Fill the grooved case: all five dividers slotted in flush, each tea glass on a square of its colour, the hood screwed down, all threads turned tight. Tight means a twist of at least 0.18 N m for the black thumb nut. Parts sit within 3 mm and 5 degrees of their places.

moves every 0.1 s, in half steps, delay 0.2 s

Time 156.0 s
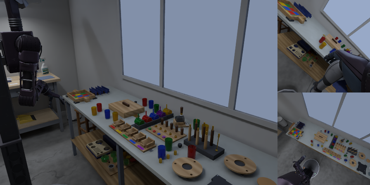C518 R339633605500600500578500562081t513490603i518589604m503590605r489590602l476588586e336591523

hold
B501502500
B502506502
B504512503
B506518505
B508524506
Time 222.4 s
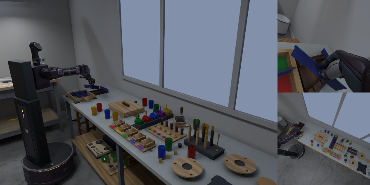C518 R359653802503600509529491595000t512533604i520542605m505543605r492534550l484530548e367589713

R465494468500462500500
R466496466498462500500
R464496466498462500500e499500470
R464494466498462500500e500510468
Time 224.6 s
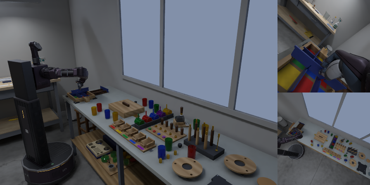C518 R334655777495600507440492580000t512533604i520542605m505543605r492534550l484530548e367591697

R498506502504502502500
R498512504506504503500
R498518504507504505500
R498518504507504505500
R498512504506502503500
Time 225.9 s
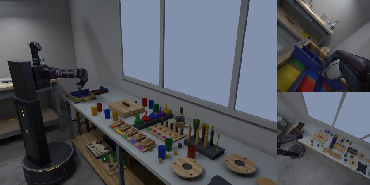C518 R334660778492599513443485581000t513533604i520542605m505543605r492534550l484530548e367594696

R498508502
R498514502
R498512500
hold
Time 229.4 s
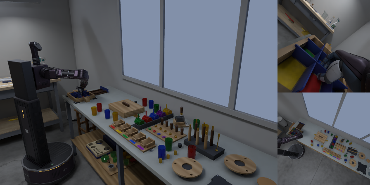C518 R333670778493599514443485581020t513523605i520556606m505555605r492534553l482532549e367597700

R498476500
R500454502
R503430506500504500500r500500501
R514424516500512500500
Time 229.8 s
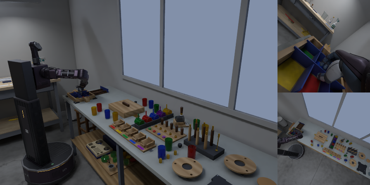C518 R334665778493599514443485581019t513523605i520556606m505555605r491534555l482533550e367596698

R531440530498524500500e500470500
R542466541498532500500e500476518
R545492547498536500500e503482525
R547504546498538502500e501492528
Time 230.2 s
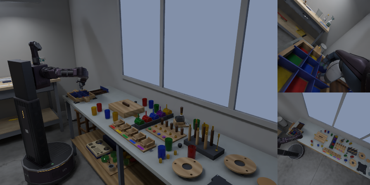C518 R340653784495599514455486588019t513523605i520556606m505555605r492534555l482533550e367590698

R545506543500538502500
R545508543500538500500
R545506543498536500500
R545508543498538500500
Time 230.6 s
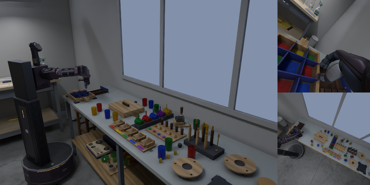C518 R350654793497599514480486597019t513523605i520556606m505555605r492534555l482533550e367589704

R543506543498538500500
R544506541498538500500
R544506541498538500500
R544508541500538500500
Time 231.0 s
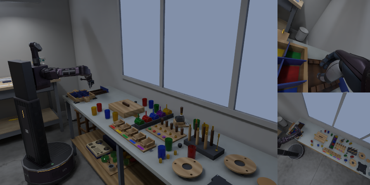C518 R359656802500599512506488599019t513523605i520556606m505555605r492534555l482533550e367591712

R543508543500538500500
R543506543498538500500
R543506543498538500500
R546506541498536500500
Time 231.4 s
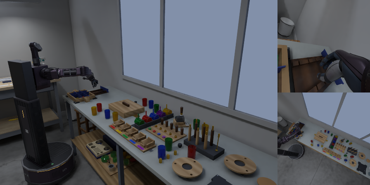C518 R369657810503599510532489594019t513523605i520556606m505555605r492534555l482533550e366594720

R546506541498536500500
R545506543500538498500e479506558
R545506543500538498500
R545508545498536500500
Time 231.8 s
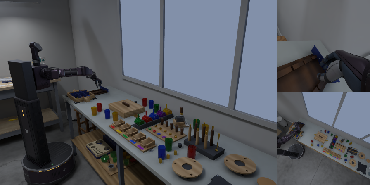C518 R379659819505600508556491582019t513523605i520556606m505555605r492534555l482533550e363596732

R547510546498536500500
R542506541498532500500
R529502529500524498500
R516500516500514498500
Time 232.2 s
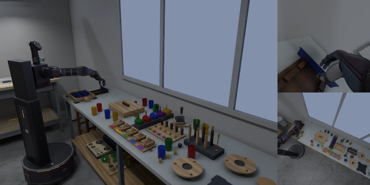C518 R389661828506600505575492566019t513523605i520556606m505555605r492534555l482533550e357599746

R507498507500506498500
hold
hold
hold
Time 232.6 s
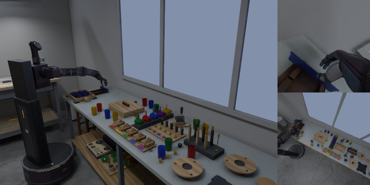C518 R391661830507600505579492561019t513523605i520556606m505555605r492534555l482533550e354601750

hold
R492506497
R490514497500498500500
R490522497
R494526497
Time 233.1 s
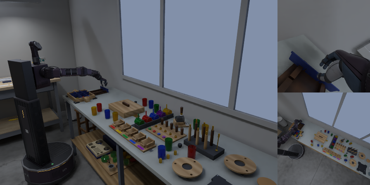C518 R390662830507600505579492561019t513523605i520556606m505555605r492534555l482533550e354601750

R496524498
R496518500
R496510500
hold
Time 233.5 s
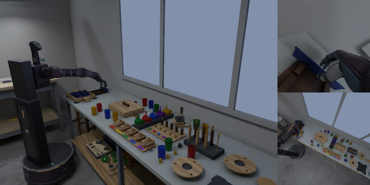C518 R390667830507600505578492562019t513523605i520556606m505555605r492534555l482533550e353604750

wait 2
R498500498t500506500i500493500m500495500
hold
R498500500t500506499i499493499m500495500
Rt500506500i499493499m500495500
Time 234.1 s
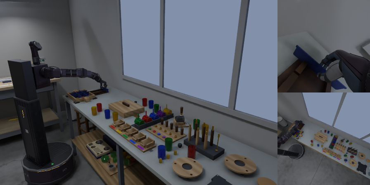C518 R390668830507600505578492562011t513527605i521551606m505551605r492534555l482533550e353605750

Ri500494500m500495500
Rt500504500i500495500m500495500
Rt500505500i500500499m500495500
Rt501509497i498494498m500497498l500500499
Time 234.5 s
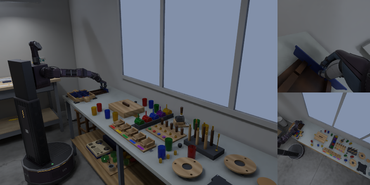C518 R390668830507600505578492562001t513532605i520545606m505546605r492534555l482533550e353605750

Rt503524488i497487494m499491494r500500498l500500498
Rt505536477i495480490m498484489
Rt506537474i494479488m498482488r500500497l501500498
Rt506537475i492479489l501500498
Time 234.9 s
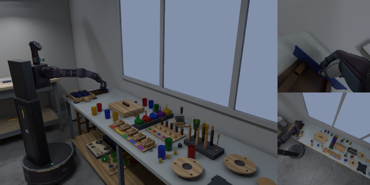C518 R390668830507600505578492562000t513535604i522544606m505545605r492534554l482533549e353605750

Rr500500498
Rt506536476i494478488r500500498l500500498
Rr500500498l500500498
hold
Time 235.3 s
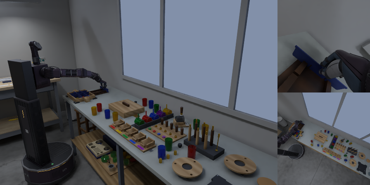C518 R390668830507600505578492562000t513535604i520544606m505545605r492533552l483533547e353605750

Rr500500498l500501498
Rl502497502
Rl502497503
hold
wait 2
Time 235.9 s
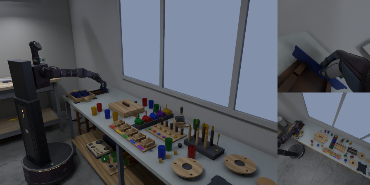C518 R390668830507600505578492562000t513535604i520544606m505545605r492533549l483530547e353605750

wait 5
R498482500
R498466498500498500500
R499452488502492500500
R499450476500482500500
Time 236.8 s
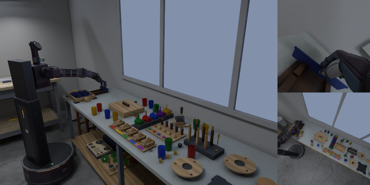C518 R390665830507600505578492562000t513535604i520544606m505545605r492533549l483530548e354603750

R502460464500472500500
R501478458500466500500e533478439
R503486454500462500500
R503490454500462500500
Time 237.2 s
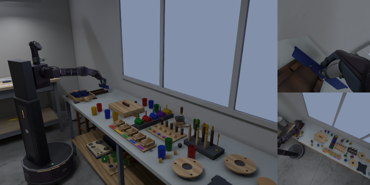C518 R391658823506600506566491575000t512535604i520544606m505545605r492533549l483530548e360598739

R503490454500462500500
R501490456500462500500
R501490456500462502500
R503490456500462502500
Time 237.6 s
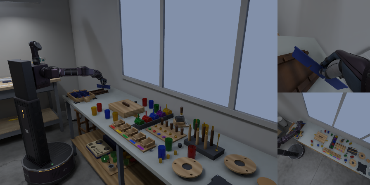C518 R392656814504600508544491590000t512535604i520544606m505545605r492533549l483530548e365596727

R503490456500462500500
R503490456500462500500
R503490456500462500500
R503488456500462500500
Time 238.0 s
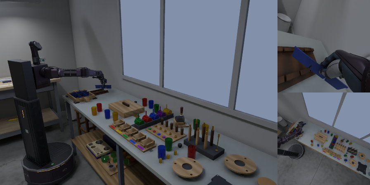C518 R393654805501600508519491598000t512535604i520544606m505545605r492533549l483530548e367598718

R501490454500460500500
R501490454500460500500
R503490454500460498500
R503490456500464498500
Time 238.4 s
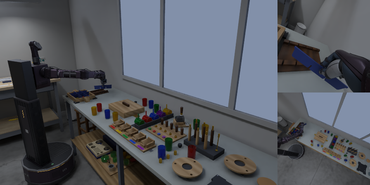C518 R393652796498600509492491599000t512535604i520544606m505545605r492533549l483530548e367600712

R502490464500470500500
R501492472500478500500e500496496
R500496486500486500500
hold
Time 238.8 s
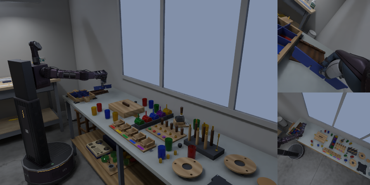C518 R394651789497600509471491595000t512535604i520544606m505545605r492533549l483530548e367601710

R496498500
hold
hold
hold
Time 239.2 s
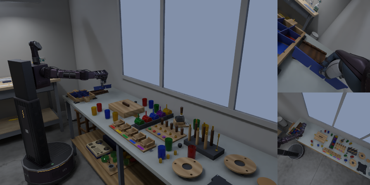C518 R394651788497600509468491594000t512535604i520544606m505545605r492533549l483530548e367601710

B497500502
B489499508
B476497516
B464495524
B454493530
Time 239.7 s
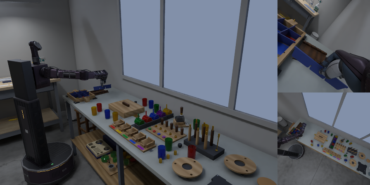C518 R392651788496600508467491594000t512535604i520544606m505545605r492533549l483530548e365600708

B447491536
R498500500 B442490540
B438490542
B437490542
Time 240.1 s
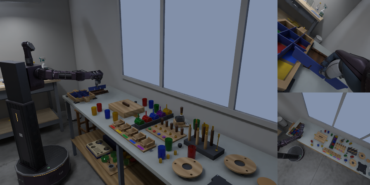C518 R375650782496600508458491590000t512535604i520544606m505545605r492533549l483530548e356601700

B439491541
B444491539
B453493533
B461494527
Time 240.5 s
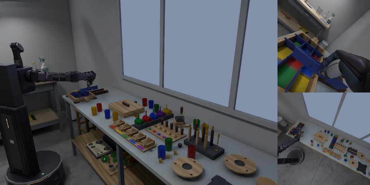C518 R355650772495600508447491584000t512535604i520544606m505545605r492533549l483530548e346601689

B472496519
B483498511
hold
hold
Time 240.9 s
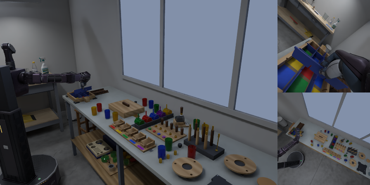C518 R344650766494600507440491580000t512535604i520544606m505545605r492533549l483530548e342601683

hold
hold
hold
hold
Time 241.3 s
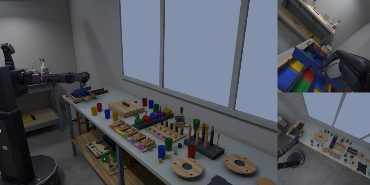C518 R344651766494600507440491580000t512535604i520544606m505545605r492533549l483530548e342601684

hold
hold
hold
hold
hold
